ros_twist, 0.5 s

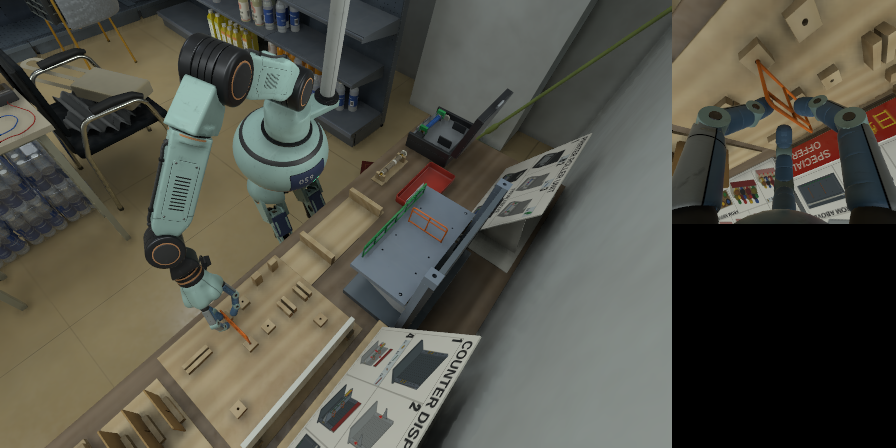R 338 -473 79, 41 8 -91, 76 52 39, 25, tips 0 -20 147, 17 10 147, -19 11 147. Base. Camera 703 -486 898, -41 41 -82, 65 76 5

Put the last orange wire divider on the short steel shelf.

twist: {linear: {x: 0.006, y: 0.001, z: -0.009}, angular: {x: 0.00, y: 0.00, z: 0.00}}
gripper: {position: 0.006}
thumb: {thumb_x: 0.000, thumb_y: 0.016, thumb_z: 0.000}
index: {index_x: -0.016, index_y: -0.010, index_z: 0.000}
middle: {middle_x: 0.011, middle_y: -0.008, middle_z: 0.000}
cmd_vel: {linear: {x: 0.000, y: 0.000}, angular: {z: 0.000}}
